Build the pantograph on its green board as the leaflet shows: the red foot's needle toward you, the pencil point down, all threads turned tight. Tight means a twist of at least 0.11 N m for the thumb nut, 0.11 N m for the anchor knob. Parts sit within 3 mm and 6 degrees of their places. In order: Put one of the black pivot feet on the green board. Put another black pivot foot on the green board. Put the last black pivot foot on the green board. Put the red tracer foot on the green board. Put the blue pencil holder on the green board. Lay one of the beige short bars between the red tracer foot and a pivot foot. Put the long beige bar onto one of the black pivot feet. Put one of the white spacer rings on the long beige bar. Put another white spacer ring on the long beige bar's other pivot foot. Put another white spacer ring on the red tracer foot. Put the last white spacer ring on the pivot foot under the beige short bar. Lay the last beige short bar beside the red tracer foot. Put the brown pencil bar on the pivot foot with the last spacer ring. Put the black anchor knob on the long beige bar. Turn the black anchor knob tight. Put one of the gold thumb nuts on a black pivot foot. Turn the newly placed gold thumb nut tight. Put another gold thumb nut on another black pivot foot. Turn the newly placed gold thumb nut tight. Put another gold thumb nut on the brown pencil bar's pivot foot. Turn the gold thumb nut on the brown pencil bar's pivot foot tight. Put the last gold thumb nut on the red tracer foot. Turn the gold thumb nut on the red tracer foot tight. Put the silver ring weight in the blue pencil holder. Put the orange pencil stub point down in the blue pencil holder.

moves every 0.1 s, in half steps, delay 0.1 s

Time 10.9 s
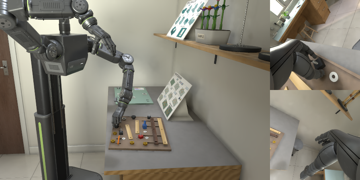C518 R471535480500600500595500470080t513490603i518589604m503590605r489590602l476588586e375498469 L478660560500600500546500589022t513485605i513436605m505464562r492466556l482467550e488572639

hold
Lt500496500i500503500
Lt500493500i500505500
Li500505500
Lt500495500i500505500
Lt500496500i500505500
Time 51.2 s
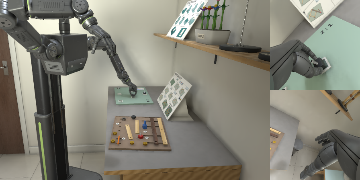C518 R471535481500600500595500470080t513490603i518589604m503590605r489590602l476588586e375498469 L504656701500600501401500486011t513478604i513446605m506463553r491465547l482465542e444548705

hold
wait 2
L498502496
L498506496
L499508497
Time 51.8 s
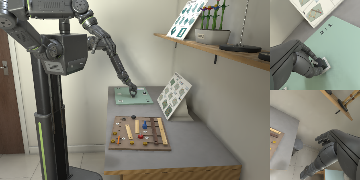C518 R471535481500600500595500470080t513490603i518589604m503590605r489590602l476588586e375498469 L504656701500600501401500486011t513478604i513446605m506463553r491465547l482465542e444548705

L498508499
L497508501
L497508501
L497506501
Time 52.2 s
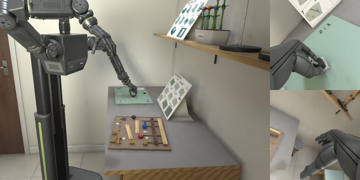C518 R471535481500600500595500470080t513490603i518589604m503590605r489590602l476588586e375498469 L504658701500600501401500486011t513478604i513446605m506463553r491465547l482465542e444550704

hold
L498500499t502488497i501510497r500499500
hold
hold
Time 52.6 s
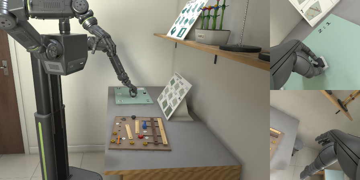C518 R471535481500600500595500470080t513490603i518589604m503590605r489590602l476588586e375498469 L504659701500600501401500486011t513477604i513446605m506463553r491465547l482465542e444551704

Lt501491498i501508498
Lt500497499i500503499
Lt500501500i500499500
Lt500501500i500499500
Lt500502500i500498500
Lt500502500i500498500
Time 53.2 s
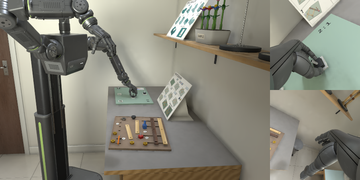C518 R471535481500600500595500470080t513490603i518589604m503590605r489590602l476588586e375498469 L504659701500600501401500486013t513479604i512444605m506463553r491464547l482465542e444551704

Lt500504500i500495500m500500501r500501501l500501501
Lm500501505r500500503l501502502
Lm500500505r500501503l500501503
Lm499500505r500501506l501502504
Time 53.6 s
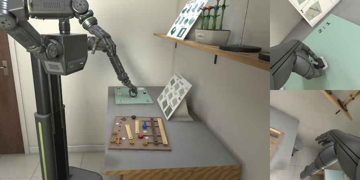C518 R471535481500600500595500470080t513490603i518589604m503590605r489590602l476588586e375498469 L504659701500600501401500486019t513483604i512439605m506463556r492465549l482466544e444551704

L498494499i500499500m499500505r500501504l500501505
L498466499r500500503
L498436492500502500500m500500502r500500502
L502430450500512500500m500500501l500500501
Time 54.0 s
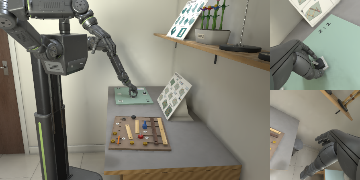C518 R471535481500600500595500470080t513490603i518589604m503590605r489590602l476588586e375498469 L504657701500600501401500486020t513483604i512438605m505464561r492466553l482467549e444549704

L504444400500522500500
L507468360500530500500m500500501r500500501
L507486339500532500500
L509498333500534500500
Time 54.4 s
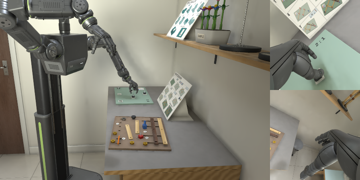C518 R471535481500600500595500470080t513490603i518589604m503590605r489590602l476588586e375498469 L505647686501600501400501497020t513483604i512438605m505464562r492466555l482467549e444542705

L510500331500536500500
L509500333498540499500
L510500331498540499500
L508502330497542501500
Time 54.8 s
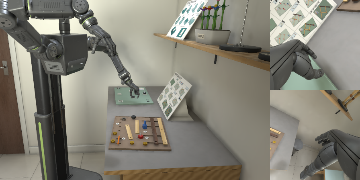C518 R471535481500600500595500470080t513490603i518589604m503590605r489590602l476588586e375498469 L508647653501600501402500522020t513483604i512438605m505464562r492466555l482467550e448558701

L510502331500542500500
L510500331500540500500e553584434
L509500333500540500500
L509500333498538499500
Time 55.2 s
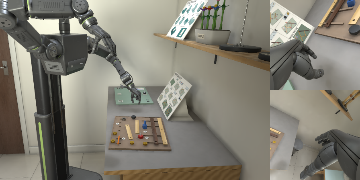C518 R471535481500600500595500470080t513490603i518589604m503590605r489590602l476588586e375498469 L510648626500600501409500542020t513483604i512438605m505464562r492466555l482467550e454570694

L507500332498536499500
L509500333498534499500
L509500333500532500500
L509500333500528500500e559538370
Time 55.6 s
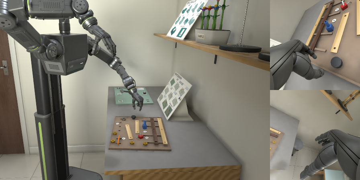C518 R471535481500600500595500470080t513490603i518589604m503590605r489590602l476588586e375498469 L512649596500600501421500562020t513483604i512438605m505464562r492466555l482467550e465583677

L507500332498526499500
L509500333498524499500
L509500333498522499500
L510500334498520499500
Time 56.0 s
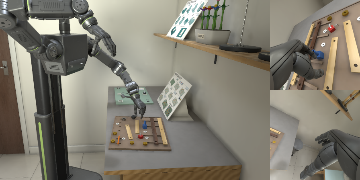C518 R471535480500600500595500470080t513490603i518589604m503590605r489590602l476588586e375498469 L515649562500600501435500576020t513483604i512438605m505464562r492466555l482467550e476590646

L509502340498516499500
L506506364498514499500
L505508398498510499500
L502508443e495486430
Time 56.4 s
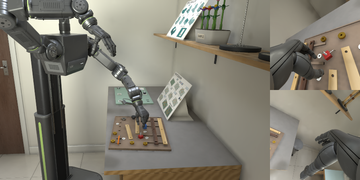C518 R471535480500600500595500470080t513490603i518589604m503590605r489590602l476588586e375498469 L517650534500600501443499582020t513483604i512438605m505464562r492466555l482467550e477589620

L502504478
hold
hold
hold
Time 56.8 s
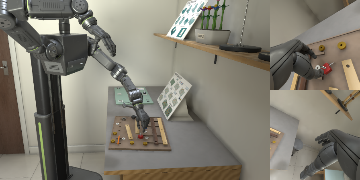C518 R471535480500600500595500470080t513490603i518589604m503590605r489590602l476588586e375498469 L517651529500600500445500583020t513483604i512438605m505464562r492466555l482467550e477587616

hold
hold
L499500506
hold
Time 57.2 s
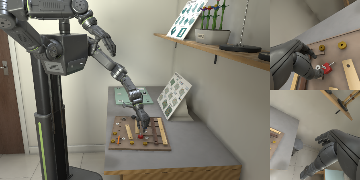C518 R471535480500600500595500470080t513490603i518589604m503590605r489590602l476588586e375498469 L517651529500600500444500583020t513483604i512438605m505464562r492466555l482467550e477587616

hold
hold
hold
L498524503t500502500i500499500
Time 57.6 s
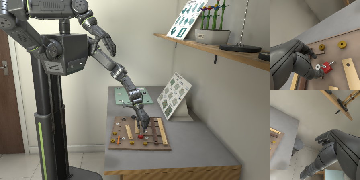C518 R471535480500600500595500470080t513490603i518589604m503590605r489590602l476588586e375498469 L517651529500600500444500583020t513483604i512438605m505464562r492466555l482467550e477588616

L497548505500498500500
L497556505
L496544502
L498524503
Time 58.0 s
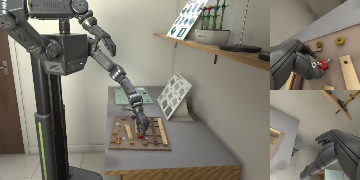C518 R471535480500600500595500470080t513490603i518589604m503590605r489590602l476588586e375498469 L517658529500600500444500583022t512485604i513437605m505464562r492466555l482467550e475589614

hold
hold
hold
Lt500497500i500503500
Lt500495500i500505500
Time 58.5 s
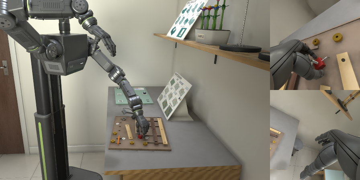C518 R471535480500600500595500470080t513490603i518589604m503590605r489590602l476588586e375498469 L517661530500600500444500583022t512485604i513437605m505464562r492466555l482467550e474590612

hold
Lt500496500i500505500
Lt500497500i500505500
Lt500497500i500505500
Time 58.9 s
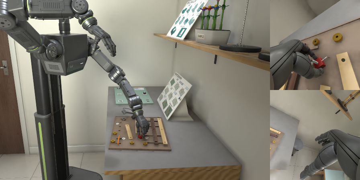C518 R471535480500600500595500470080t513490603i518589604m503590605r489590602l476588586e375498469 L517661530500600500444500583015t513480604i513441605m505464562r492466555l482467550e474590612

Lt500496500i500505500
Lt500499500i500502500
Lt501495499i501506498m500500499r500500499
Lt501491498i502510497m500500497r500500497l501499498
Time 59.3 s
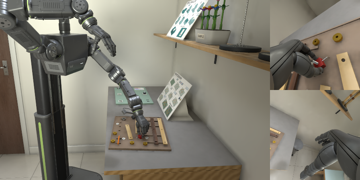C518 R471535480500600500595500470080t513490603i518589604m503590605r489590602l476588586e375498469 L517661530500600500444500583012t513479605i513445606m505464562r492466555l482467550e474590612

Lt501488497i502512496
L499484502i501510497m500500497
L497466501t501488497i501511497m500500497r500500498l500500498
L498448503r500500498
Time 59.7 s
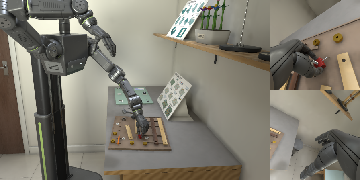C518 R471535480500600500595500470080t513490603i518589604m503590605r489590602l476588586e375498469 L517660530500600500444500583010t513478604i513446605m505464559r492466552l482466548e474590613

L498442503m500500497r500500498l500500498
L498456503
Lm500500497r500500498l500499498
hold
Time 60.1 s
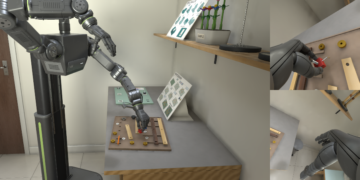C518 R471535480500600500595500470080t513490603i518589604m503590605r489590602l476588586e375498469 L517651530500600500443500582010t513478604i513446605m505463556r492466550l482466545e477588616

hold
L499498502m500499499r500499498l500499498
L499492502
L499470502
L498450503
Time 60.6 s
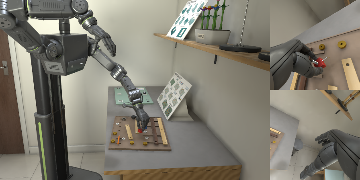C518 R471535480500600500595500470080t513490603i518589604m503590605r489590602l476588586e375498469 L517650529500600500444500583011t513478604i513446605m505463553r492465547l482465543e477588617

L498454503m500500499r499499499
hold
hold
hold
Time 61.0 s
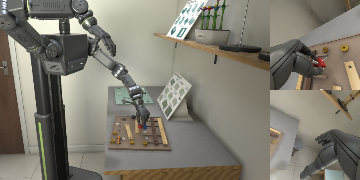C518 R471535480500600500595500470080t513490603i518589604m503590605r489590602l476588586e375498469 L517644530500600500443500582011t513478604i513446605m505463552r491464547l482465542e479586619

hold
B497502503
B487509513
B474518527
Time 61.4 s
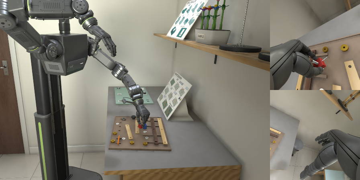C518 R472536482500600501596500472080t513490603i518589604m503590605r489590602l476588586e375498471 L517644532500600501442500582011t513478604i513446605m505463552r491464547l481465542e477586622

B463526539
B457530545
B456531546
B460528541
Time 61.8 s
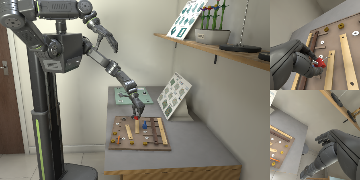C518 R470534509500600500598500482080t513490603i518589604m503590605r489590602l476588586e376498483 L510644563500600500434500575011t513478604i513446605m505463552r491464547l481465542e464587643

B469521532
B482512519
hold
hold
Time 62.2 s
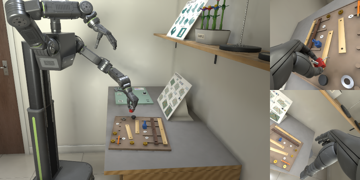C518 R467534527500600500600500490080t513490603i518589604m503590605r489590602l476588586e377498496 L502643584501600500428501569011t513478604i513446605m505463552r491464547l481465542e447586662

hold
hold
hold
hold
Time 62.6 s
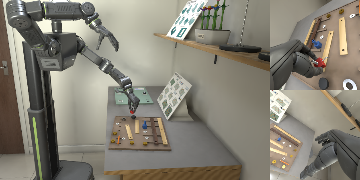C518 R469535525500600500600500490080t513490603i518589604m503590605r489590602l476588586e377498495 L504644582500600500428500569011t513478604i513446605m505463552r491464547l481465542e448586662

hold
hold
hold
hold
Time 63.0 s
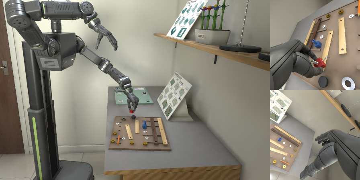C518 R468535525500600500600500490080t513490603i518589604m503590605r489590602l476588586e376498495 L503644583500600500428500569011t513478604i513446605m505463552r491464547l481465542e448586662

hold
hold
L488500539500508500500
L481502579500516500500
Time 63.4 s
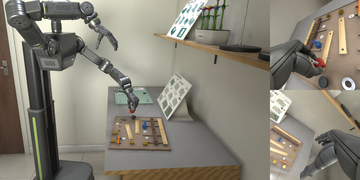C518 R468535525500600500600500490080t513490603i518589604m503590605r489590602l476588586e376498495 L503644584500600500429500570011t513478604i513446605m505463552r491464547l481465542e448587664

L474504622500526500500
L468504644500530500500
L465504656500532500500
L463506660499532502500t500488497e468466637
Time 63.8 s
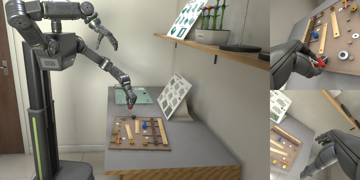C518 R468535526500600500600500490080t513490603i518589604m503590605r489590602l476588586e376498495 L498645604501600500439500580011t513478604i513446605m505463552r491464547l481465542e445586681

L464506658499530502500e462458626
L464506658499528502500
L464504658500526500500
L463504660500524500500
